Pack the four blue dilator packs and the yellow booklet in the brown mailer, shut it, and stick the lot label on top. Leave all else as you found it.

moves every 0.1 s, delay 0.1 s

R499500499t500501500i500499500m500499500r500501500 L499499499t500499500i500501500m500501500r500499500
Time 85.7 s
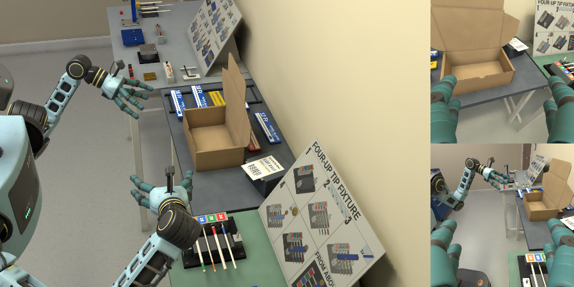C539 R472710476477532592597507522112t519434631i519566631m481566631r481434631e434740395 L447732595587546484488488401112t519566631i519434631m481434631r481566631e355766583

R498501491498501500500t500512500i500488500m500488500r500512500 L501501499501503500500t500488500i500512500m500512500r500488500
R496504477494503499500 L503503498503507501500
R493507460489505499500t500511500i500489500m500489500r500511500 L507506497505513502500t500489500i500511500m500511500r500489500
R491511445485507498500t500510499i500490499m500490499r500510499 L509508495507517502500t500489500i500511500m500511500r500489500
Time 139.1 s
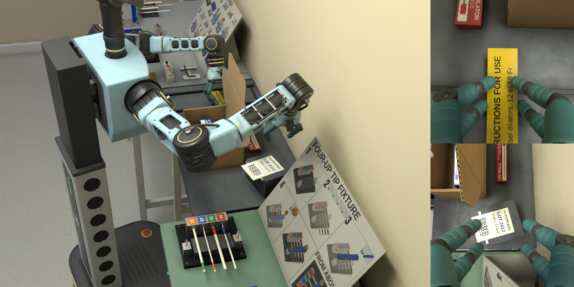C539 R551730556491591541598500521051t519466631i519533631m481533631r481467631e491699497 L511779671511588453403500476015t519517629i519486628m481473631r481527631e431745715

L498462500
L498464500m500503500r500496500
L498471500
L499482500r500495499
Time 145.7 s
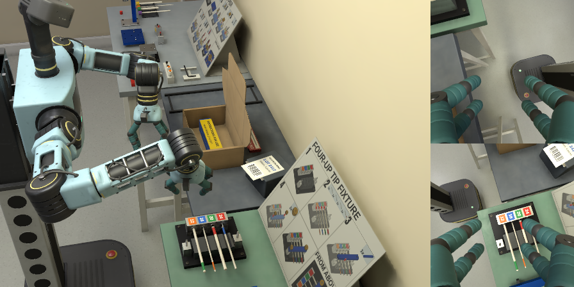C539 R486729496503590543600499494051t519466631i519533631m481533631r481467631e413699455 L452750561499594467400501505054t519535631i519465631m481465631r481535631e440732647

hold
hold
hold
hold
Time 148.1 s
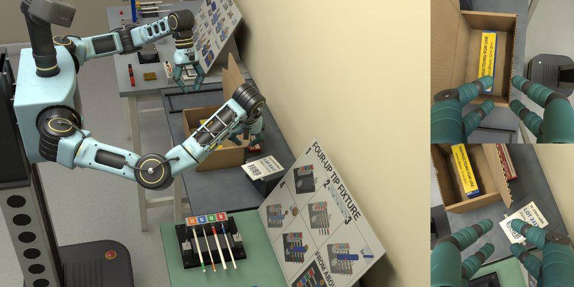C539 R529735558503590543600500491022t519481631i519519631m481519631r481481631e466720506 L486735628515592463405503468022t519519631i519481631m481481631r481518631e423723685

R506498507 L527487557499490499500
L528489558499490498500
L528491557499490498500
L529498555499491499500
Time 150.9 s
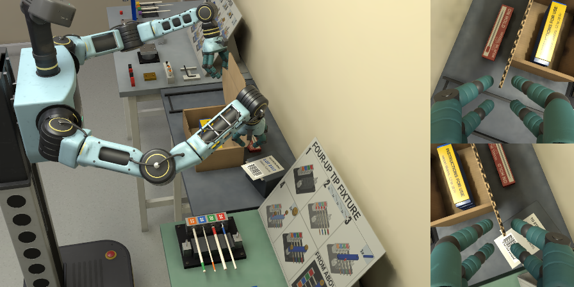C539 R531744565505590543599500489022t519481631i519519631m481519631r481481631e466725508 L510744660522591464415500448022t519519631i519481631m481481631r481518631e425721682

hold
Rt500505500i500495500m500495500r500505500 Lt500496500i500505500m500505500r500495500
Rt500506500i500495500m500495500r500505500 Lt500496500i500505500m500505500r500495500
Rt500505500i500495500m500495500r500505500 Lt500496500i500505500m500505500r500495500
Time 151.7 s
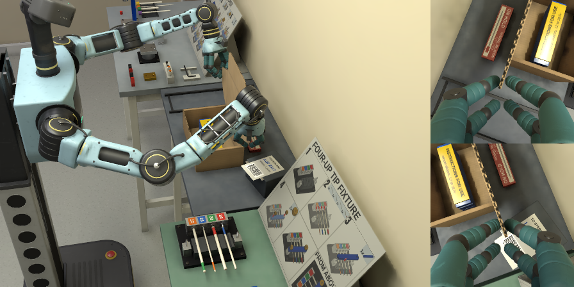C539 R531745565505590543599500489002t519491632i519510631m481509631r481491631e466725508 L509744660522590464415500448004t519511631i519490631m481491631r481509631e425721682

Rt500505497i500491496m500493497r500507497 Li500501500
Rt500509495i500484492m500487493r500513493 Lt500496498i500508496m500507497r500493497
Rt500513493i500479489m500482490r500518490 Lt500492496i500515492m500514493r500487493
R498499499500502500500 L498500499500499500500t500489494i500520489m500519489r500481489
R491499499501507501500t500513493 L491500497499493500500
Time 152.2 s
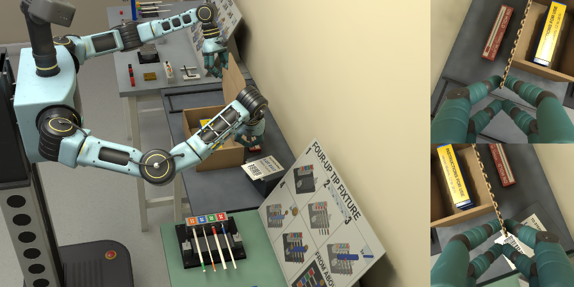C539 R531745565504590543599500489000t518494631i519508631m481505630r481495630e466725508 L510744660522590464415500448000t519508631i519493631m481494631r481505631e425721682

R483499499502513501500t500513494 L484500493498487500500t500488495i500519490
R476499500503518501500 L478500489497482500500t500489495m500518490r500482490
R473500503503520501500 L477500486496480499500
R472500506504521502500 L477500482496479499500
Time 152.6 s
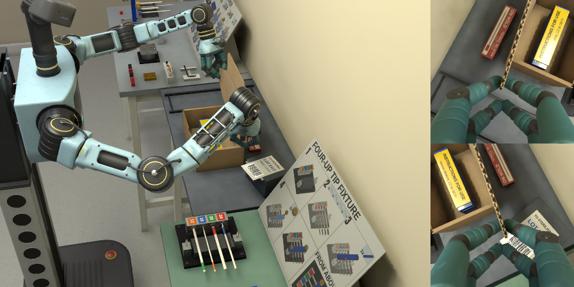C539 R526745565510590543597501474000t518494631i519508631m481505630r481495630e463731501 L505745658527590466424499436000t518507630i519493631m481495631r481505631e418725688

R472500510504521502500 L479500479496479499500
R473500513504521501500e492511488 L482500476496479499500
R475500516504520501500 L484500475496479499500
R477500518504520500500 L488501473496479499500
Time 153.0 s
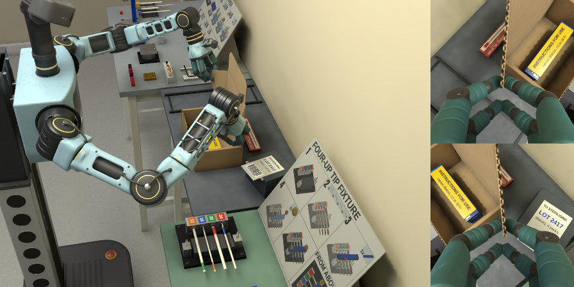C539 R518745568521588543587503451000t518495630i519508631m481505630r481495630e460735496 L499744652537588470442497419000t519507630i519493631m481495631r481505631e412729692

R480501520504520500500 L490501473496479499500
R482501522504521500500 L494501472496480498500
R484500524504521500500 L496501471496480498500e505503496
R487500525504521499500 L500501471497480497500e511501492
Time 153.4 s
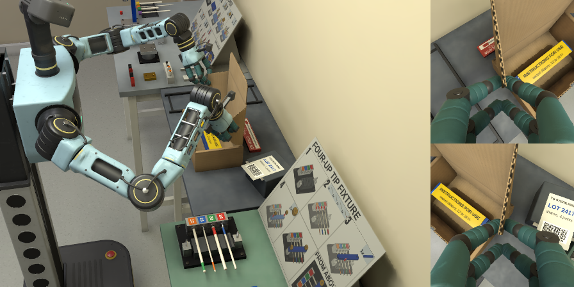C539 R511745574531586540573506432000t519494631i519508631m481505630r481495630e459738498 L496745644545586477463494407000t519507630i519494630m481495631r481505631e412730692

R490500525504519499500 L502500473497481498500
R493500518503513499500 L502500481498486498500
L501499489
hold
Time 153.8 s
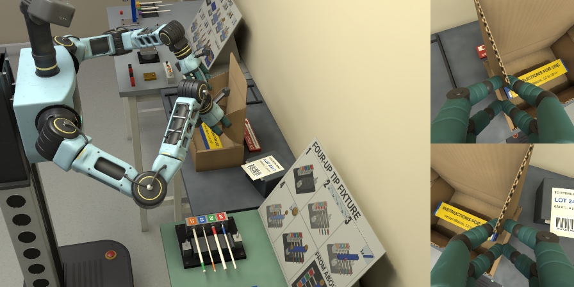C539 R509745581539584536558508419000t520494631i519508631m481505630r481495630e460739502 L496745636551584484483492402000t519508631i519494630m481495631r481505631e415731690

hold
hold
R492506499504501496500 L493505498499503498500
R486513498507501492500 L487511497497505495500
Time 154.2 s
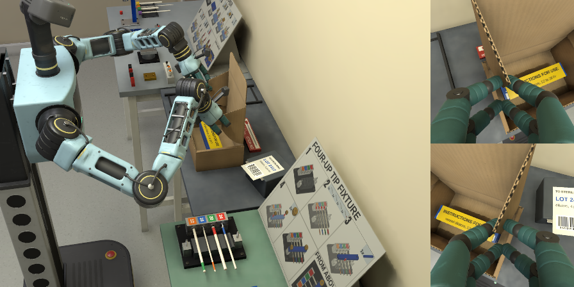C539 R509745581540584536557508418000t520494631i519508631m481505630r481495630e460739502 L496745636552584485484492402000t519508631i519494630m481495631r481505631e415731689

R482518496510502489500 L483516497496506494500
R482520496510501488500 L482518497496506493500
R485521496511502487500 L485519498496506494500
R487522496510502487500 L486519499496505495500t499487494i501517492
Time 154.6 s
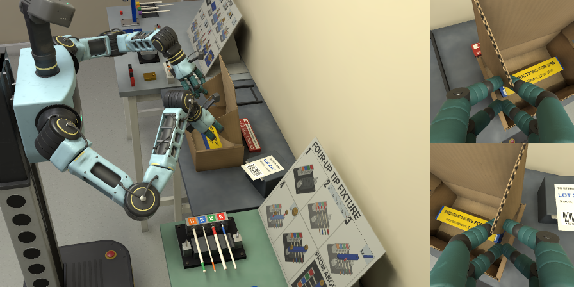C539 R504750580551574543556510417000t520494631i519507630m481505630r481495630e452747492 L491750635557580478478489403000t520509631i519494630m481495631r481505631e405734694

R489521495509502488500 L488518500496505496500
R491520495507501491500 L490516501497504497500
R493517495504500494500 L493513502
R494515496 L495510502
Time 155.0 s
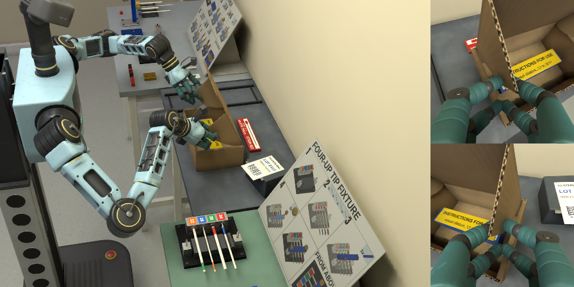C539 R501756579561562549555511417000t519493631i519507630m481505630r481495630e443752485 L487756635559576473473487405000t519509631i519495630m481495631r481505631e398736697

R496511497 Lt499486493i501516493
Ri501482491 L498502500i501516493
Ri501482491 Li501515493
Ri501482491 Li501515493
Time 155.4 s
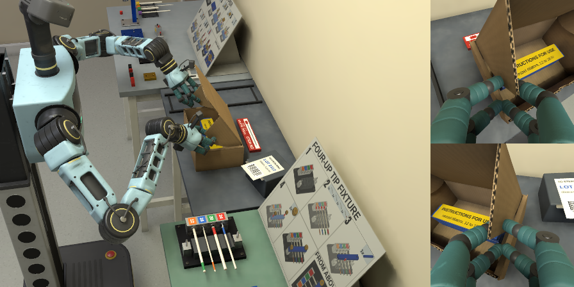C539 R499759578563560550555511417000t519493631i519507630m481505630r481495630e441752483 L486758636559576472472487405000t519509631i519495630m481495631r481505631e396736698

Ri501482491 Li501515493
Ri501482491 Li501515493
Ri502482491 Lt500493497i501508497m500510496r500491496
Ri502482491 Lt501500500i500501500m500501500r500501500
Ri502482492 Lt500502500i500498500m500498500r500502500
Ri502482492 Lt500504500i500496500m500496500r500504500
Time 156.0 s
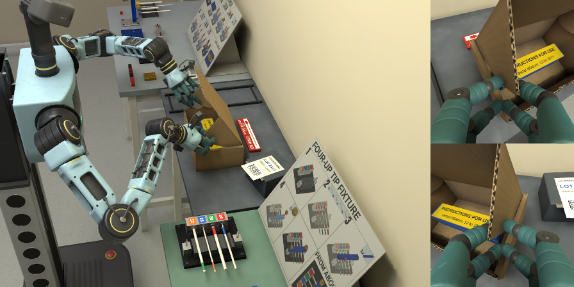C539 R499759578563560550555511417000t519493631i519507630m481505630r481495630e441752483 L486758636559576472472487405001t519511632i519493631m481493631r481507631e396736698

Ri502482492 Lt499506500i500492500m500492500r500507500
Ri502482491 Lt499505500i500492500r500507500
Ri502482491 Lt500502499i500492500
Ri502482491
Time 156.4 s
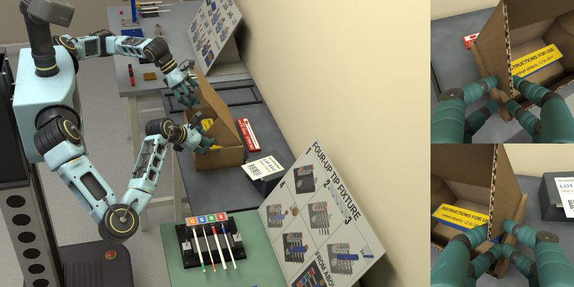C539 R499759578563560550555511417000t519493631i519507630m481505630r481495630e441752483 L486758636559576472472486405015t518516632i519485631m481486631r481514631e397736698

Ri502482491 L491499500i500499501
Rt499514493i502483492 L476497500i500501500
Ri502483492 L469490505501501500500i500502500
Ri502483492 L474480515502503501500
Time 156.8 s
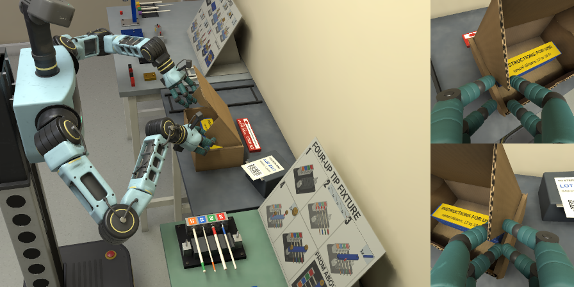C539 R499759578562560550555511417000t519493631i519507630m481505630r481495630e441752483 L481757636559576472472487405016t519515631i519484631m481485632r481515631e392734700

Ri502483492 L490467524505507502500t500512500i500489500m500487499r500513500
Ri502483492 L506455529508512504500t500519500i500482500m500480499r500519500
Ri502483492 L519446528511517505500
Ri502483492 L527443524513519506500m500489500
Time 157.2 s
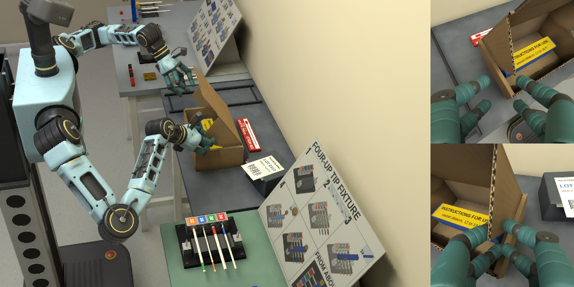C539 R499759578563560550555511417000t519493631i519507630m481505630r481495630e441752483 L481744645554580472462493408044t519531631i519471631m481470631r481529632e393729701

Ri502483492 L532443517514520506500
Ri502483492 L535444510514520506500
Ri502483492 L538447498515520505500
Ri502483492 L540451484516519504500
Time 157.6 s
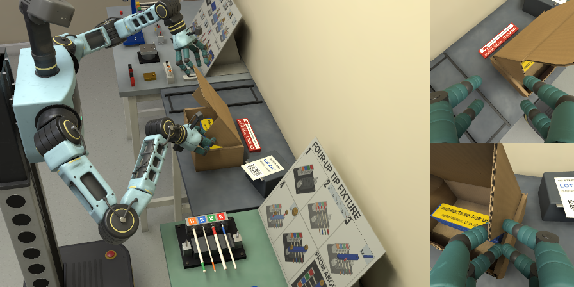C539 R499759578563560550555511417000t519493631i519507630m481505630r481495630e441752483 L492726649541587473442503419052t519534631i519466631m481466631r481534631e413721693

Ri502483492 L536459469516518503500
Ri502483492 L528467458517518502500e545459452
Rt499514492i502483492e502497499 L519475451517519502500e534460455
Ri502483492 L512481449517519502500e525460457
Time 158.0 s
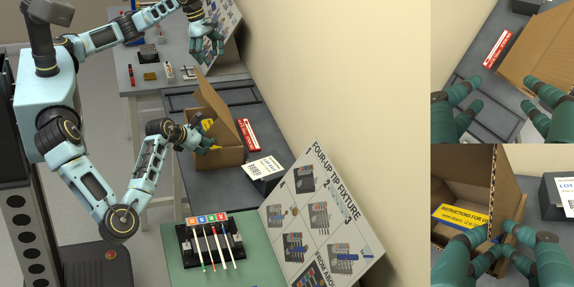C539 R499759578563560550555511417000t519493631i519507630m481505630r481495630e441752483 L502714638532593481425513435052t519534631i519466631m481466631r481534631e430708677

Ri502483492 L508484448516519502500e521461456
Ri502483492 L504487448516519503500e516463454
Ri502483492 L503488445515519503500e515467448
Ri502483492 L502490442515519503500
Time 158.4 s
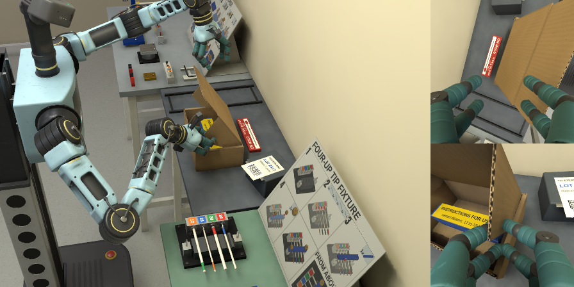C539 R499759578563560550555511417000t518493631i519507630m481505630r481495630e441751483 L504710620525596493412520457052t519534631i519466631m481466631r481534631e436695662

Ri502483492 L502492437514517502500
Ri502483492 L503496435512515502500
Ri502483492 L503500439509512501500
Ri502483492 L502503451506508500500
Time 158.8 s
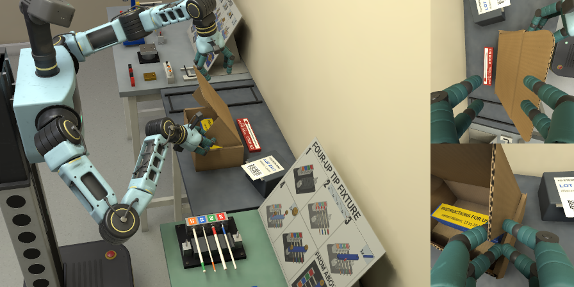C539 R499759578563560550555511417000t518493631i519507630m481505630r481495630e441751483 L506708599522598502405521476052t519534631i519466631m481466631r481534631e439689639

Ri502483492 L497510465
Ri502484492 L490519479502502496500
Ri502484492 L483528490501501495500
Ri502484492 L479532497501500493500e506521538
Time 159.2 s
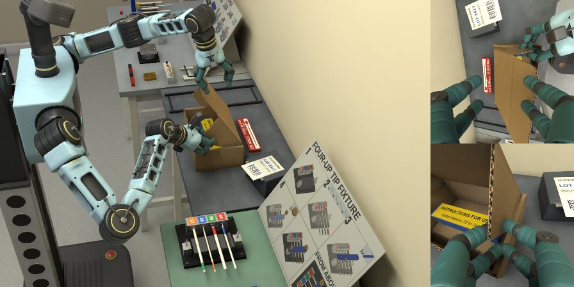C539 R499759578562560550555511417000t518493631i519507630m481505630r481495630e441751483 L504714589525597505405525481052t519534631i519466631m481466631r481534631e440691635

Ri502484493 L479534500501500493500e504520536
Ri502484493 L482535502501500493500
Ri502484493 L486535505501500494500r500502500
Ri502484492 L491534508501500494500t499502501
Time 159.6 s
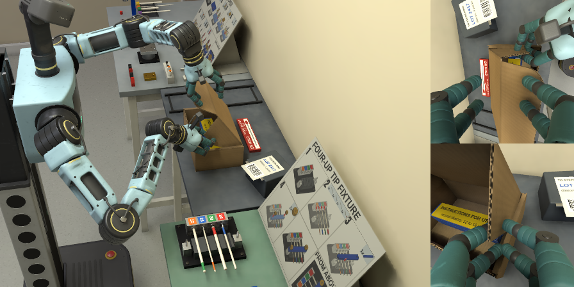C539 R499759578562561550555511417000t518493631i519507630m481505630r481495630e441751483 L498724589533594507408534481050t519532630i519466631m481466631r481532631e441698647

Rt500515492i502484492 L496532512501500494500r500503500
Ri502485493 L499529515501500493500t499503501r500504500
Ri502485493 L501523515501500494500
Ri502485493 L501515511
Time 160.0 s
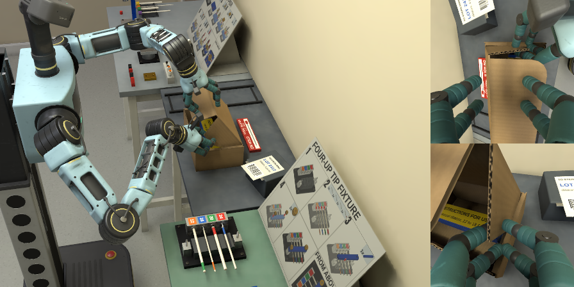C539 R499759578562561550555511417000t518493631i519506630m481505630r481495630e441751483 L497734593540591507411541482051t518534631i519466631m481466631r481534631e440703654

Ri502485493
Ri502485493 Lr500499500
Ri502485493
Ri502485493
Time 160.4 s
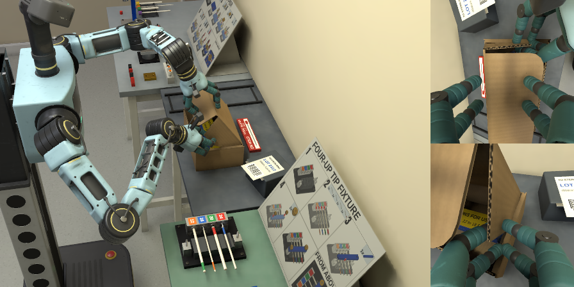C539 R499759578562561550555511417000t518493631i519507630m481505630r481494630e441751483 L498735594541591508411542482052t518535631i519466631m481466631r481535631e440704655

Rt500512494i501489495m500487493r500513493 Lt500501500
R499498501t500504498i500496498m500496498r500505498
R497496500t500499500i500501500m500501500r500499500
R485495495t500497500i500503500m500503500r500497500
R474494488t500495500i500505500m500505500r500495500
R480495478500500502500t500493499i500508500m500507500r500493500 Lt501500500
R498496473500500505500t500501499i500497500m500496500r500504500 L499500501r500499501
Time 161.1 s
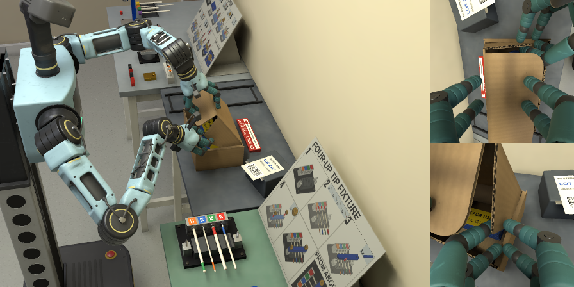C539 R495758576562561550555511417007t518487632i519510630m481509631r481491631e439750478 L498735594541591508411542482053t518535631i519466631m481466631r481535631e440704655

R525498477500500511500t500501500i500497501m500496501r500504501
R547498486501501517500t501500500m500496500r500504500 Lr500499501
R559495498501501521500t500498500i500496500m500496500r500504500 Lt500499500
R563492507501501522500i500495500
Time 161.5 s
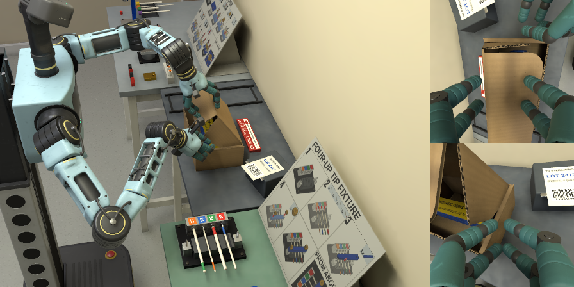C539 R503758568554568550553519417006t519487631i519509631m481508631r481493631e442746479 L498735594541591508411542482053t519535631i519466631m481466631r481534631e440704655

R562489515501501522500t500504499i500496498m500495498r500505498
R559489522501501521500t500505500i500497500m500497499r500503499 Lr500499500
R553494532500502521500
R547501541499504520500t500504501
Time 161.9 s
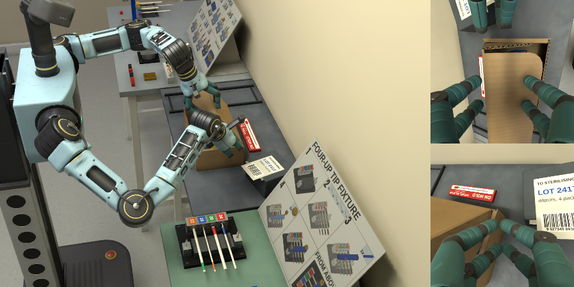C539 R524755573535579550546533417000t519489631i519505630m481507631r481494631e457742498 L498735594541591508411542482052t519534631i519466631m481466631r481534631e440704655

R537511549498506519500t500505500
R527518553497506518500t500505500
R513522554496506515500t500503499i500494498m500493498r500507498
R501521551496505511500t500504498i500493497m500492497r500508497 L499501501500500499500
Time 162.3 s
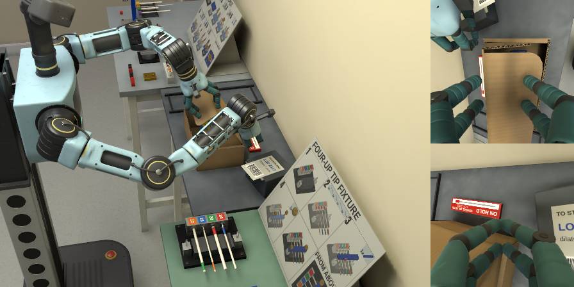C539 R536759588517586548532541415000t519493632i519506632m481507632r481493632e466731524 L498735594541591508411542482052t519534631i519466631m481466631r481534631e440704655

R491517541497504506500 L497507502501500496500
R486512529 L496514502502500492500r500500499
R488507516 L497519502502500489500
R493503508500501500500t500503498m500493497r500507497 L500520502502500488500m500501500
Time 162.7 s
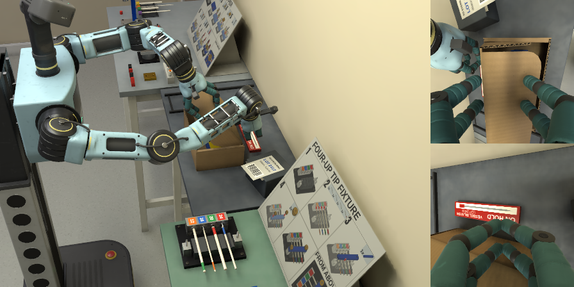C539 R534765601512589545526541413000t519493631i519505631m481506632r481494632e465729534 L497738595545589509413546482052t519534631i519466631m481466631r481533631e440706657

R497501503r500506497 L500522502503500486500t499499500i500501500
Ri500495497 L499524503503500485500r500499501e497508510
Rm500494497 L496526502504500484500t500496499i500507499m500507499r500494500
Rt500503499 L494525501503500484500t500493499i500511498m500511498r500489499
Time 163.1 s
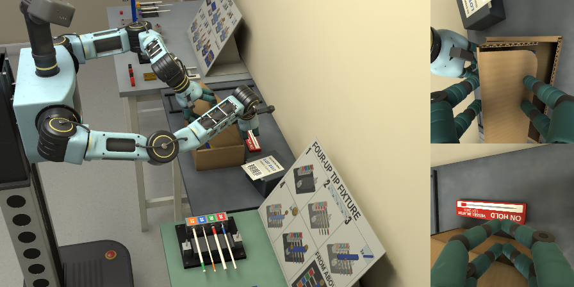C539 R533765603512588545525541412000t519492631i519505631m481506632r481494632e465730534 L498744595557582512420558484051t519533631i519466631m481466631r481533630e439708660

L492522500503500485500
L492519499503500486500t500496500i500507499m500507499r500493499
Rr500505497 L491517499503500487500
Ri500496498m500495497 L491515499502500488500
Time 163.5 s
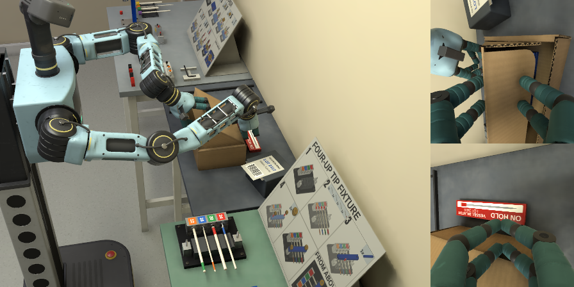C539 R533765603512588545525541413000t519492631i519505631m481506631r481494631e465730534 L495751595572568515433573486042t519529630i519471630m481471630r481529630e439712662

L490513499502500490500
L489511498502500491500i500504500
Rt500502499 L491507499
Rr500505498 L494504499
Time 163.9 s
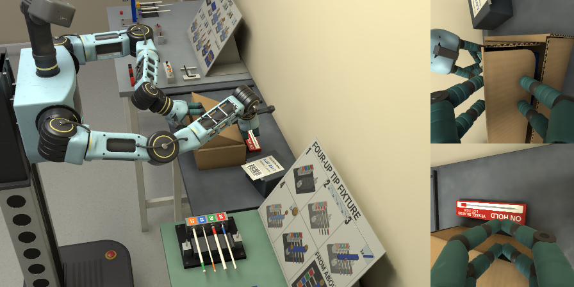C539 R533765603512589545525541412000t519492631i519505631m481506631r481494631e465730534 L493755595579559516442581488043t519529631i519470630m481470631r481529630e439714661

hold
L498500500500500499500
Rm500496498r500504498 L499500500
hold
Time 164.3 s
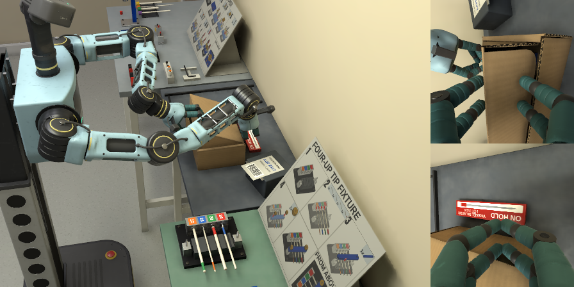C539 R533765603512588545525541412000t519492631i519505631m481506631r481494631e465730534 L492756595580558516443582488043t519529631i519470631m481470631r481528630e439714661

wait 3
R498499499
hold
hold
Ri500497498
Rt500502499
hold
hold
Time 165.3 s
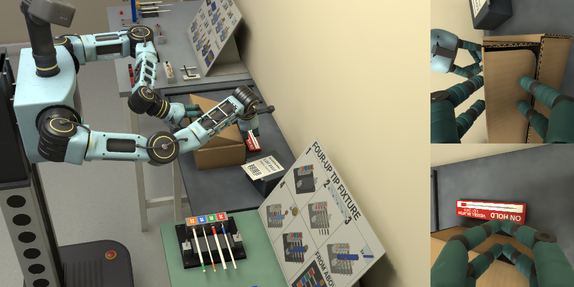C539 R533765603512588545525541412000t519492631i519505630m481506631r481494631e465730534 L492756595580558516443582488043t519529631i519470631m481470631r481528630e439714661

Rr500503498 L498500502498500507500t500499500i500503500m500503500r500498500
R499498498 L497500504496500514500t500499500i500499500m500499500r500499500e498496507
R506490493499498498500m500497498 L495501504494500519500t500502500i500498500m500498500r500502500
R514481488497495495500 L494501502493501521500t500503500i500498500m500498500r500503500
R519477486494491491500 L492504501492503521500r500502500
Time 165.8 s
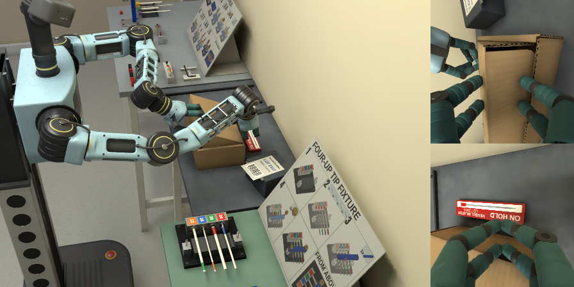C539 R535764601512589545527541413000t519492631i519505630m481506630r481493630e465728534 L491756595571570513432572485047t519530631i519467631m481467631r481530630e438713663

R519478486492488487500 L491508500490504520500
R516483489490486485500 L490510500488505519500
R512487491490485484500t500501499 L491512499487505518500m500503500
R509490494490485483500t500497500i500502500m500502500r500498500 L492511500486505517500
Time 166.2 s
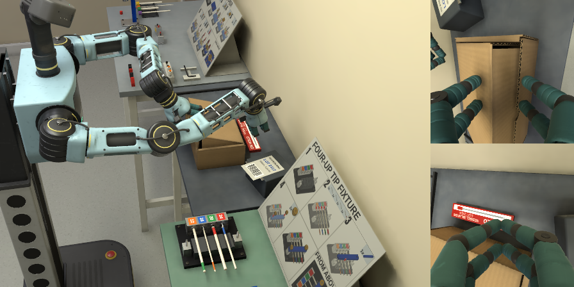C539 R541757597519590539544528414000t519492631i519505630m481507630r481493630e466721536 L488759595553585502417552482050t519532631i519466631m481464631r481531630e436716668

R507492495490484483500t500490501i500511501m500511501r500489501 L494510501486505516500
R506494494490484484500t500486501i500517501m500517501r500483501e501499491 L496508501486504515500m500505499
R504495493490484484500i500516501 L497507502486504513500m500506499
R501495491490485484500i500510500 L498505501489503509500
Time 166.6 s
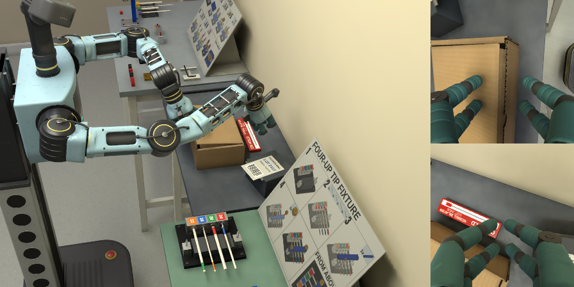C539 R544755595529590533562508422018t519481631i519516631m481517631r481483631e467721533 L486763595536592485408533480049t519532631i519467631m481465631r481531630e433721672

R498496488490485484500i500504500m500503500r500497500 Lm500506499
R495497484490484484500
R492498480490484485500t500501500
R488499476490484485500i500499500m500499500r500501500 Lm500505500
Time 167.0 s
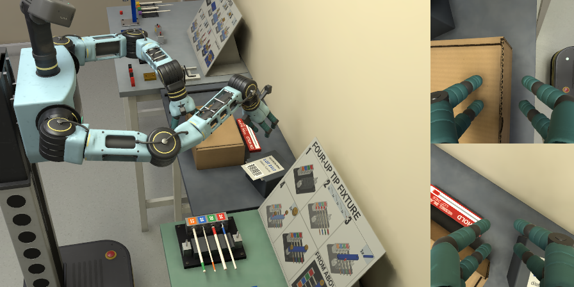C539 R545754591541587528574486435029t519477632i519522631m481523631r481477631e467726523 L485763595530593478406526480049t519532631i519467631m481467630r481531630e432722674

R483499472490484485500
R478500467490484485500m500499500
R473501461490484485500m500499500r500501500
R469503457489485485500m500499500r500501500
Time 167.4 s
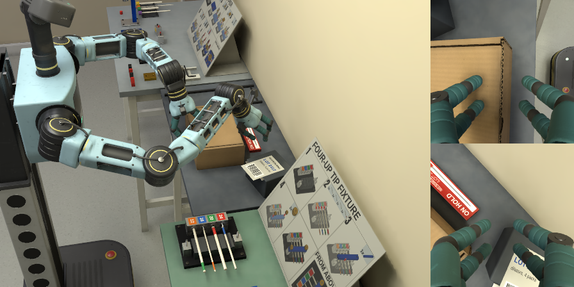C539 R539753582551582527581465452027t519478631i519521631m481522631r481478631e464731507 L485763595530593478406526480049t519532631i519467631m481467630r481531630e432722674

R467504455489485485500e477505439
R468506457489485485500
R471507460489484486500 Lm500504500
R476508466489484486500
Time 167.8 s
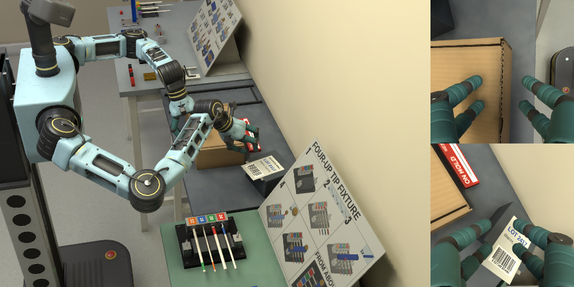C539 R529755567561574527579446472027t519479631i519521631m481522631r481479631e456732487 L485763595530593478406526480049t519532631i519467631m481468630r481531630e432722674

R481509471489484485500
R487511477490485485500
R491512482490485485500
R493512484490484485500 Lm500503501
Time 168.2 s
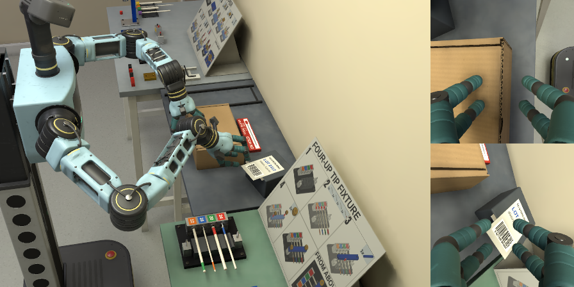C539 R524757558568568530572432490027t519479631i519521631m481521631r481479631e449732477 L485763595530593478406526480049t519532631i519467631m481468630r481531630e432722674

R494512485489484485500
R494512486490485485500
R494512487491486486500
R495509490493489488500
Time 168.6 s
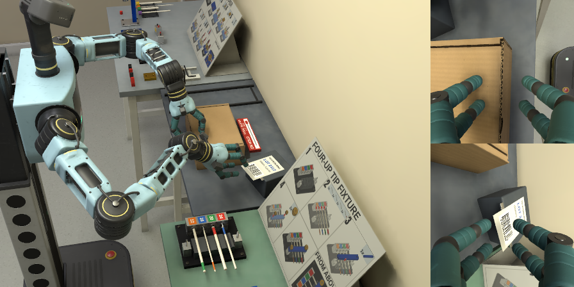C539 R522762553573558535557419514027t519479631i519521631m481521631r481479631e440730468 L485764595530593478406526480049t519532631i519467631m481468631r481531630e432722674

R496506492495492491500
R497504496497495495500 Lm500502499
hold
R499500500 Lm500501499
